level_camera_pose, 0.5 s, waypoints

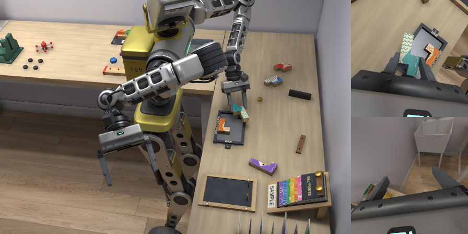R -167 815 640, 28 46 -84, -95 2 -30, 110. L 187 1169 1247, 12 85 -52, -98 0 -22, 48. Base. Camera 1250, -5 69 72, 100 7 0
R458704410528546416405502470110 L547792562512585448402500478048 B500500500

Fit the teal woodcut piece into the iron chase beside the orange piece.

L537794564493585447401500514038
